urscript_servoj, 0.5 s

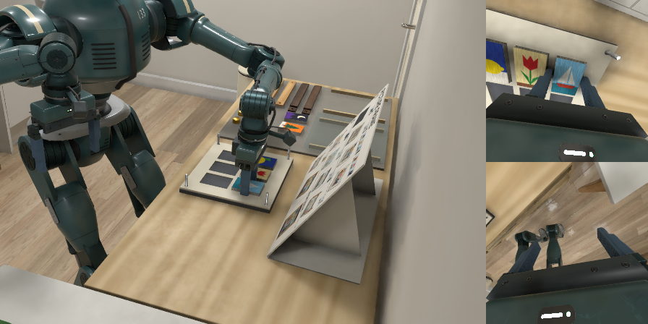R joints 87 76 -69 130 -80 104 -126, 327 -302 975, 0 -1 -100, 0 -100 1, 110. L joints 73 19 -78 81 73 -94 83, 503 61 828, 0 0 -100, 40 -92 0, 56. Torso joints 330. Base. Camera 1136 -782 1504, -53 68 -51, 76 64 7
servoj([1.5154, 1.3306, -1.2108, 2.2619, -1.3889, 1.8203, -2.1910]) # right
rq_move(0) # right
servoj([1.2767, 0.3316, -1.3599, 1.4184, 1.2825, -1.6380, 1.4546]) # left
rq_move(126) # left
set_torso([0.330])
set_base([0.000, 0.000, 0.0000])

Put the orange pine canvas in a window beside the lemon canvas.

servoj([1.5168, 1.3312, -1.2097, 2.2623, -1.3872, 1.8215, -2.1908]) # right
servoj([1.3110, 0.3357, -1.3500, 1.4399, 1.3061, -1.6688, 1.4698]) # left
rq_move(130) # left
